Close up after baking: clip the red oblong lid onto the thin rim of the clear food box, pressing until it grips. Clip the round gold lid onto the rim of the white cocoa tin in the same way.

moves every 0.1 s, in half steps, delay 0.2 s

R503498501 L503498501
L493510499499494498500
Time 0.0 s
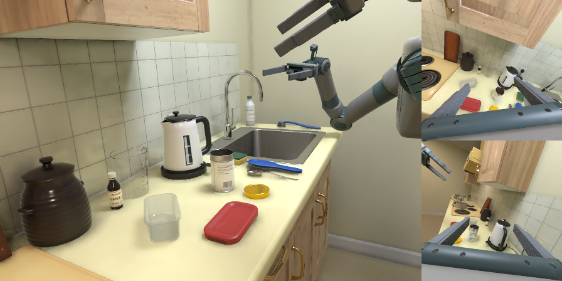C515 R562519558417507444444488582128e658582627 L539492435423550540523462590128e642481344

L477530498497484493500
L459552497495474489500
L446568499493464486500
L437574498492460484500
L437578497492458482500
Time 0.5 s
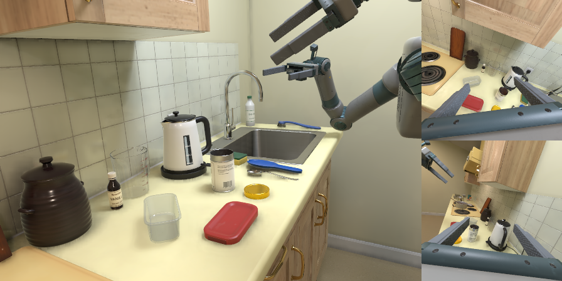C515 R562519558417507444444488582128e658582627 L533499435422555529509463593128e636472347

L436578495492460484500
L438578494494460483500
L440580495494460483500
L445582495494458483500
L449588495492458484500
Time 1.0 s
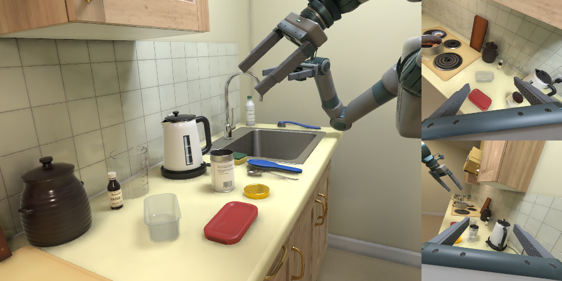C515 R562519558417507444444488582128e658582627 L519516434425567503476469592128e613455361

L454594497492458484500
L459602497492460482500
R504498500 L466610498492460482500
L474616501492460484500e368510604
L481624502492462484500e365544588
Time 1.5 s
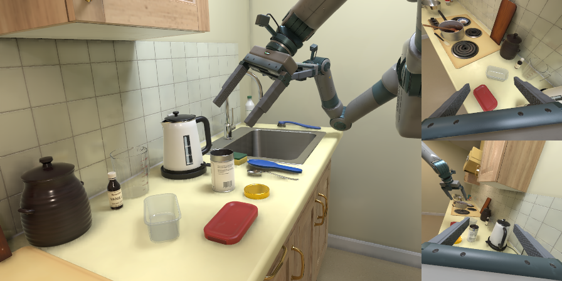C515 R562519559417507444444488582128e658582627 L508537433438575477446480581128e585447382

L490628502495464485500e373560582
L498630501495466485500e383562581
L508628503496468486500e394574572
L515626504494470487500e401586562
L518620505497474488500e416584557
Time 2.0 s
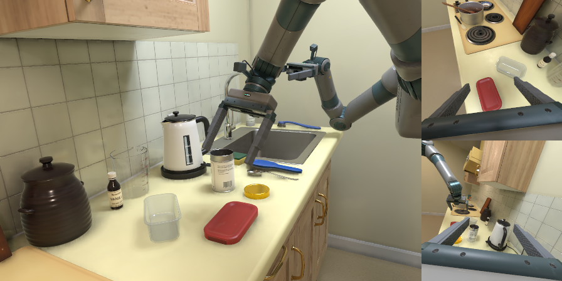C515 R562519558417507444444488582128e658582627 L506564433456580458424491564128e560457400

L518608505498478490500e431570556
L517588503498482492500e449554551
L515566504497486495500e460544543
L511542504498492496500e474530530
hold
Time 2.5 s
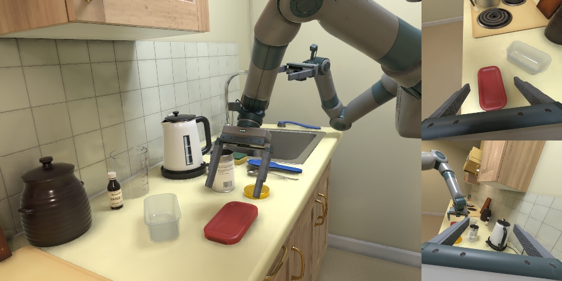C515 R562519559417507444444488582128e658582627 L509587434470581450414499550128e545471411

L504506500
hold
hold
hold
hold
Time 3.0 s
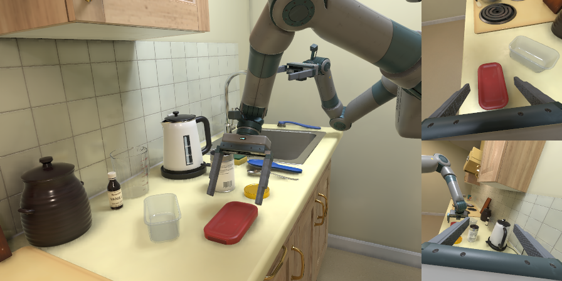C515 R562519559417507444444488582128e658582627 L509590434471581449413500549128e544473412

hold
L504496500
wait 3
L501500497500498500496
L499518487
L494538478500500500496
L494552472
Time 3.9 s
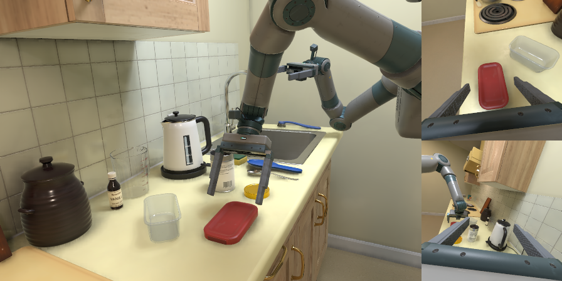C515 R562519559417507444444488582128e658582627 L509590434471581449413500549124e544473412

L492554473500500500496
L493548481
L496540486
L499524494
hold
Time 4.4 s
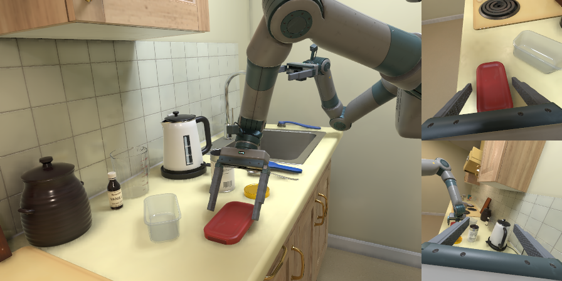C515 R562519558417507444444488582128e658582627 L507601429472581449413500549116e541480411

L502502499
L503498501501500502465
hold
L503498501500500500500
hold
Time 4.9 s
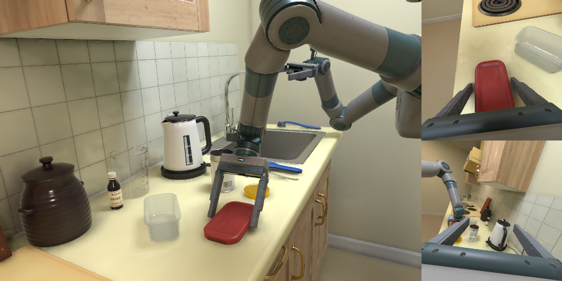C515 R562519558417507444444488582128e658582627 L507603429471581449413500549097e540481411

hold
hold
L498468501500506500500
L493440499501514502500
L482428500499526503500
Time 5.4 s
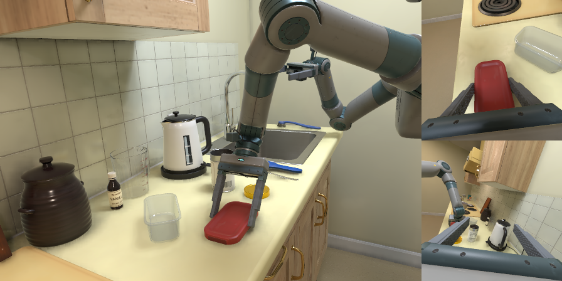C515 R562519559417507444444488582128e658582627 L507602429471581449413500549097e541481411

L475436498499536503500
L468446502497544504500
L463450502497548504500
L463454502497548504500
L466456503497548504500e536486445
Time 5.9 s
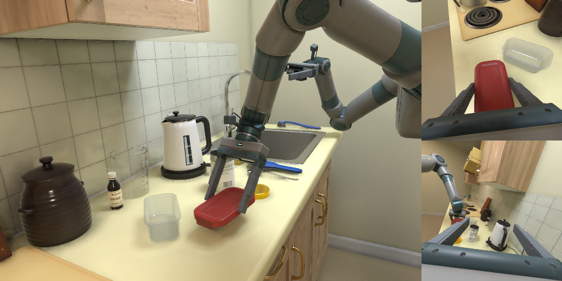C515 R562519559417507444444488582128e658582627 L501589429458580458429499570097e548472402

L466460503497548504500
L467466505497548504500
L467472505500548504500
L468478506500548504500
L469484506500548504500
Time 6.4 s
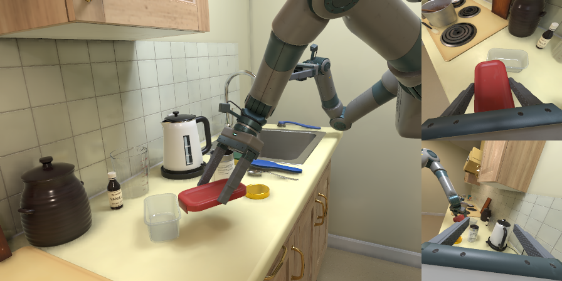C515 R562519558417507444444488582128e658582627 L493582430444579474458499591097e557470390

L469488506497548504500
L469492504497548504500
L469494506497548504500
L471496505499548503500
L472496506499548503500
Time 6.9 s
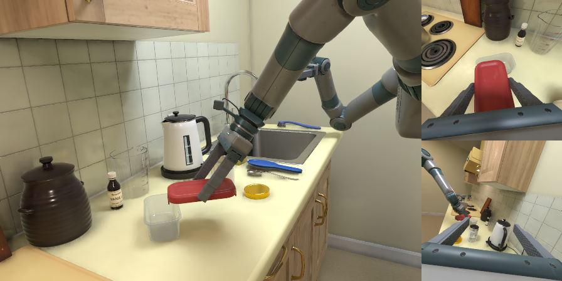C515 R562519558417507444444488582128e658582627 L486580430437577495492500600097e564471380

L472494506499548503500
L474494506500548504500
L474496506498548505500
L474496506498548505500
L476496505497548504500
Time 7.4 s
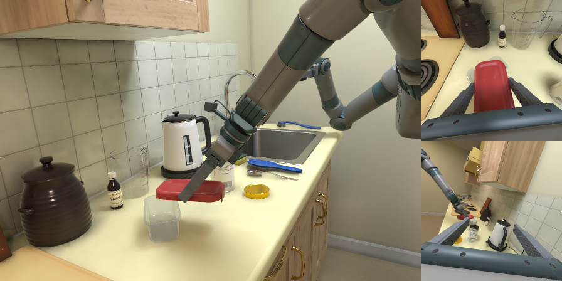C515 R562519558417507444444488582128e658582627 L479580432437576517527501596097e567470377

L475496503499548503500
L476494505499548503500
L478496504499548503500
L478496504497548504500
L479498503497548504500
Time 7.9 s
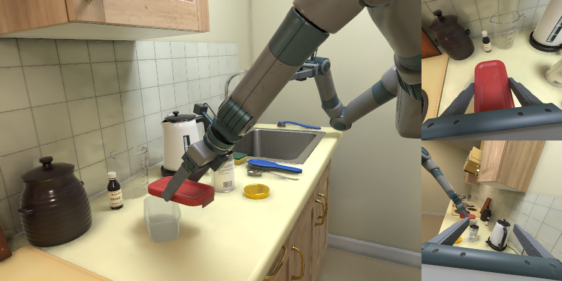C515 R562519558417507444444488582128e658582627 L473579433445575537559503580097e565468382

L478496504499548503500e462520531
L479496503499548503500e461526529
L478496501499548503500e459532530
L479496503498548505500
L481496502500544504500
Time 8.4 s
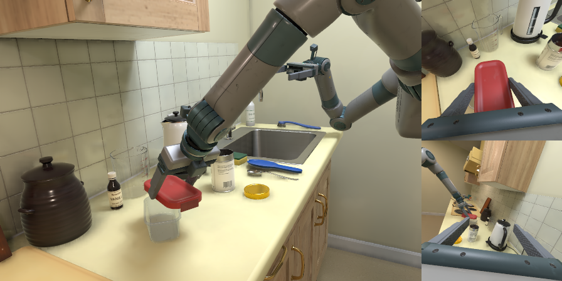C515 R562519558417507444444488582128e658582627 L468579433461575553584505554097e558471387

L483496501500540504500
L487496500499534503500
L491496500499526503500
L494498501499518503500
L496496502499512503500
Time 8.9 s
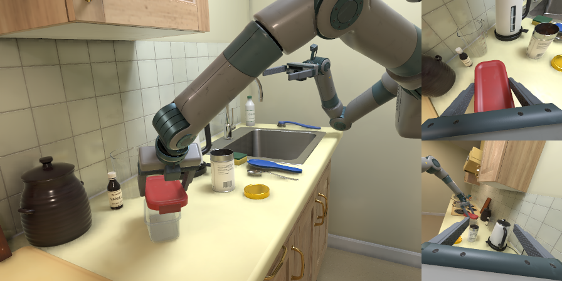C515 R562519558417507444444488582128e658582627 L464579433476575562596507528097e551480391

L500496500500508500500
L503496501500504500500
hold
hold
hold
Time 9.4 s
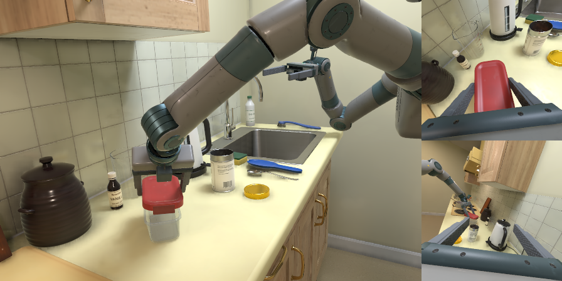C515 R562519558417507444444488582128e658582627 L463579433479575563597508522097e549482392

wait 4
L503510501
L500524500
L500532500
L500532500500500500500
L502528499
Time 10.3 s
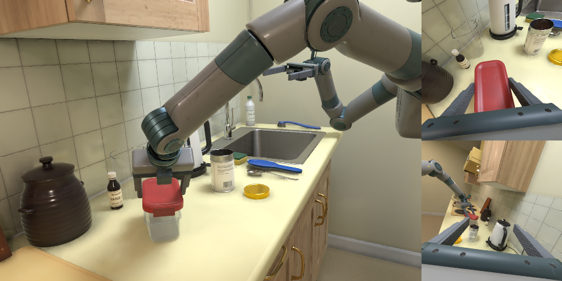C515 R562519558417507444444488582128e658582627 L463583433480575563597508522097e548485392

L502524499
L503516501e488514512
L501508502
L498502505
L498500505499500498500
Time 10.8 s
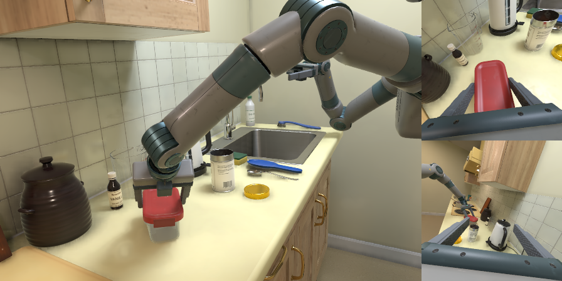C515 R562519558417507444444488582128e658582627 L463588433479575563597508522097e547488393

L497500504497500495500
L499502503498500490500
L501506502497500488500
L504510503497500488500
L505508502500500491500
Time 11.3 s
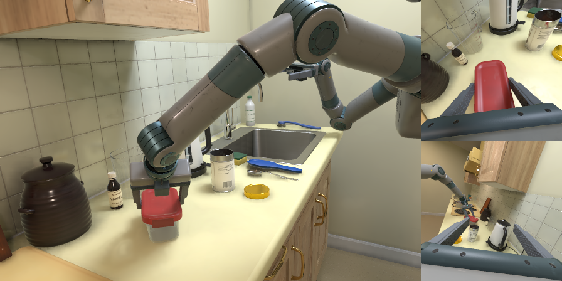C515 R562519558417507444444488582128e658582627 L462589434483577562597504522097e544489397

hold
hold
L504496500500500500500
hold
hold
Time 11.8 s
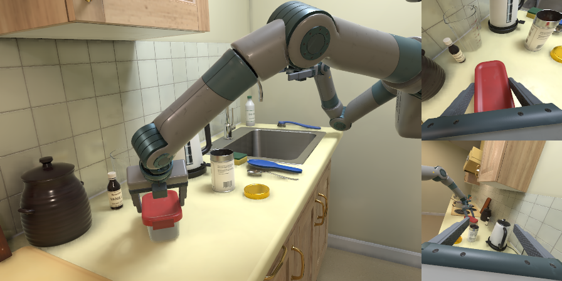C515 R562519558417507444444488582128e658582627 L462590434486577562597500522097e543491399

hold
L503506501
L502514499
L502518499
L502520499
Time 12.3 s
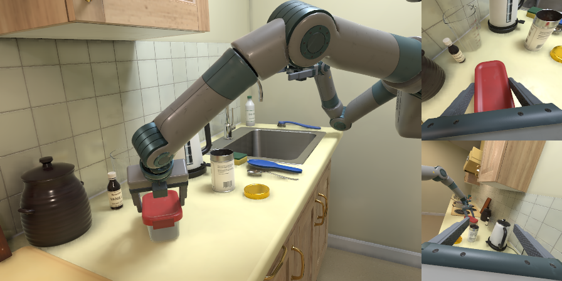C515 R562519558417507444444488582128e658582627 L462591434486577562598500522097e542491399

L502520499
hold
L502510499
L504500498
L502490499
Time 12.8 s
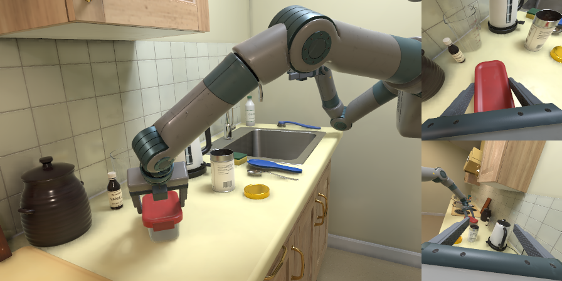C515 R562519559417507444444488582128e658582627 L462591434486576563598500522097e542493399

L502484499
L503482501
L505484502
hold
hold
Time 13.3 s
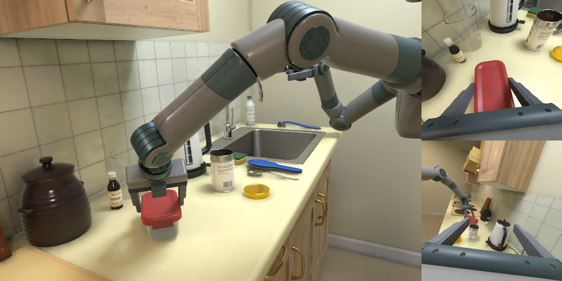C515 R562519558417507444444488582128e658582627 L462590434486578561597500522097e543490399

hold
hold
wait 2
L504502500
L503508501
L503510501
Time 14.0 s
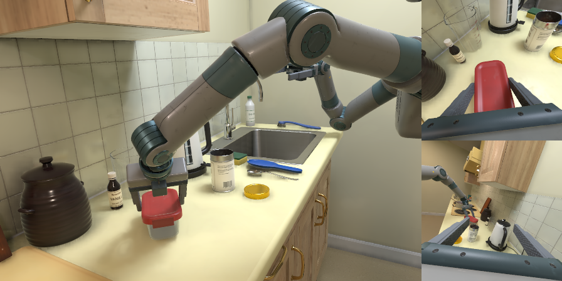C515 R562519558417507444444488582128e658582627 L462590434486578561597500522097e543490399

L503506501500500500522
hold
hold
hold
hold
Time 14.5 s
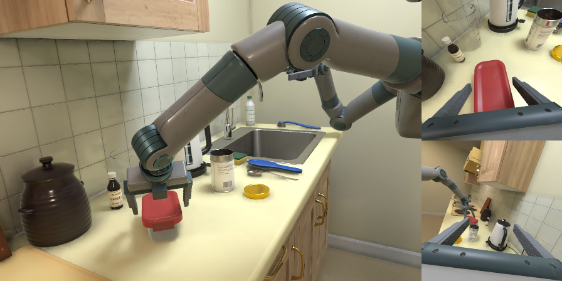C515 R562519558417507444444488582128e658582627 L462591434486578561598500522119e542492399

hold
R498508468503506492500 L504466494
R494518435505512482500 L506436484
R487526398507518472500 L504404465e518454492
R486532381508522465500 L499396445e518462492
R483538375507524463500 L490394427e512478492
R483544375507524463500 L485400416
R481552379508522465500 L483406411
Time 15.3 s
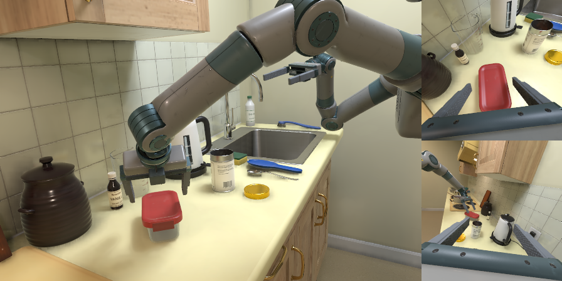C515 R559524542415523453451494587128e634576616 L461577427486578561597500523119e547484396

R479558380509522467497e379432402 L485410412
R476568383509520467500e398414429 L487418420
R475574390508518470500e414396450 L489428430
R474584397507516472500e429404456 L493444448
R470590404506514475496e439408456 L496458462
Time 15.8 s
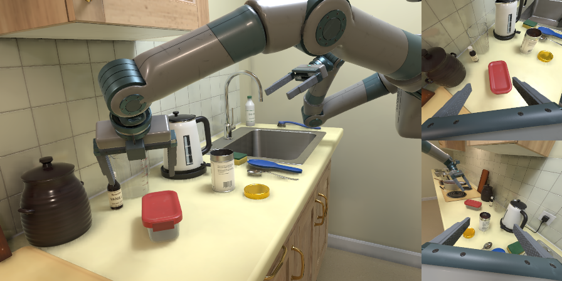C515 R553538513417548471467499594125e609562596 L457556407486578561597500522119e546488394

R466598408505514478500e447416457 L500476480
R465602415503512479497e456428452 L503488492
R462608423504510480500e467466443
R462610427503508483497e478506435
R461612430501506484500e488536428
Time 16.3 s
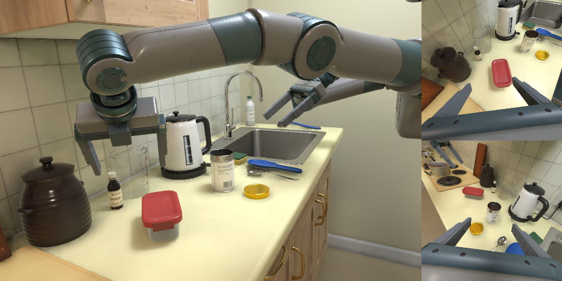C515 R546557495423560481476500597118e597545586 L455551402486578561598500522119e543496395

R461612432502506486500e493546424
R464604437500506487500e496544431
R468592446501506488497e499540436
R476572458
R484552470499502494500 L511496504
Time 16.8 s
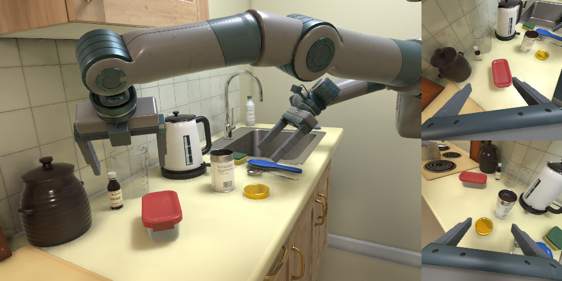C515 R536582480429569488483499599112e595553570 L455551402486578561598500522119e543496395

R492530482
hold
hold
hold
hold
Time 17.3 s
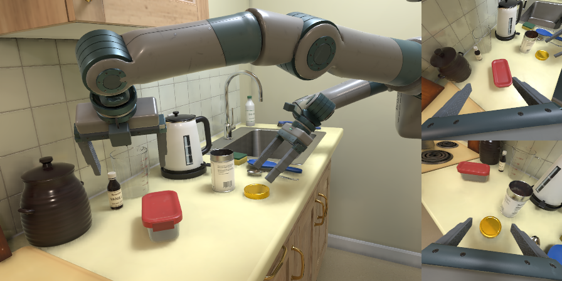C515 R534589476431571489484500599112e596556566 L455551402486578561598500522119e543496395

hold
R505496502
hold
R505496502
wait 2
R493520499
R483540497500500500495
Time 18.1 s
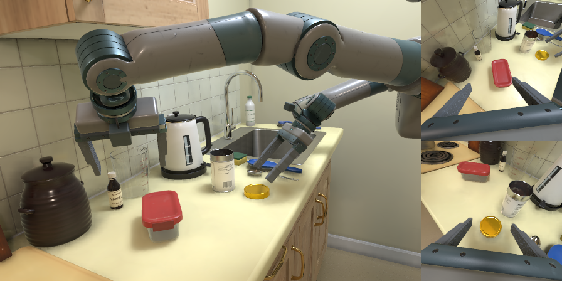C515 R534589476431571489484500599112e596556566 L455551402486578561598500522119e543496395

R477556498
R479556497501500502495
R484550499
R490540498
R496524500
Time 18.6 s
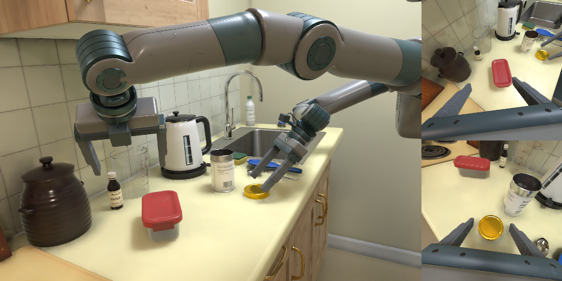C515 R530599475431571489484500599103e597561565 L455551402486578561598500522119e543496395

hold
hold
R503498501500500500465
hold
hold
